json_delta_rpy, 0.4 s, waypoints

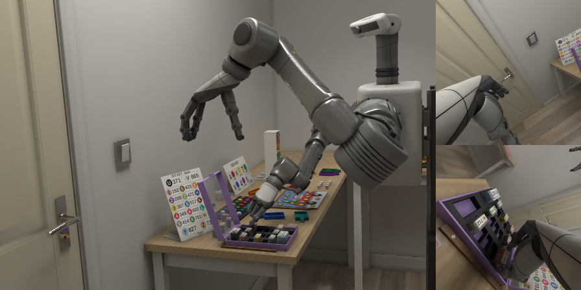R 517 -81 45, 52 9 -85, -2 100 9, 17, tips 15 28 134, 16 74 135, 7 49 68, -11 47 60. L 395 515 455, 0 0 -100, -100 0 0, 104, tips 9 10 133, 25 -112 135, 7 -113 135, -11 -113 131. Base. Camera -41 1554 609, 38 -91 -16, -93 -37 -6

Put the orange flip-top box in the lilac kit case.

{"right": {"position": {"x": -0.4, "y": 0.7, "z": -1.1}, "rotation": {"roll": -0.6, "pitch": 0.9, "yaw": 0.0}, "grip": 0.02, "thumb": {"thumb_x": 0.0, "thumb_y": 11.7, "thumb_z": -3.1}, "index": {"index_x": 2.2, "index_y": -11.9, "index_z": -2.6}, "middle": {"middle_x": 0.0, "middle_y": -0.7, "middle_z": 0.6}, "ring": {"ring_x": 0.0, "ring_y": -0.6, "ring_z": 0.1}}, "left": {"position": {"x": -1.0, "y": -0.7, "z": 0.6}, "rotation": {"roll": 0.0, "pitch": -0.1, "yaw": 0.0}}, "base": {"forward": -0.2, "left": 0.2, "turn_left": 0.0}}
